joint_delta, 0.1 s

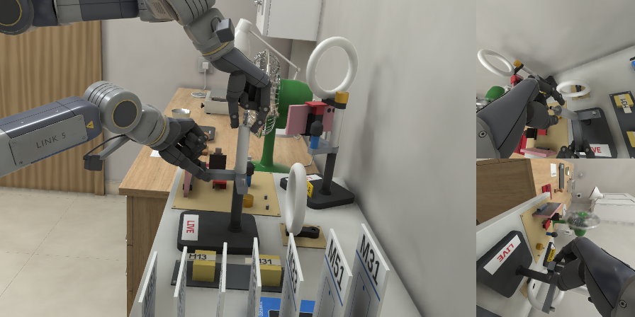R joints 24 56 -76 90 59 -42 -68, 547 83 133, 73 22 -65, -29 96 0, 7, tips 16 31 125, 17 61 126, 6 45 62, -10 43 56, -22 41 51. L joints 16 98 -89 72 60 -94 89, 614 101 232, 0 0 -100, -83 -56 0, 3, tips 1 -34 124, 30 -60 125, 7 -44 69, -10 -42 62, -21 -41 56. Torso joints 585. Camera 733 -658 453, -15 92 -35, 98 20 9

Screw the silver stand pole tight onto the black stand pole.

R500500500501500500500493t501512497i501488496m500500500r500500500l500500500 L500500500501500501500509t510507500i490493500m500500499r500500500l500500500
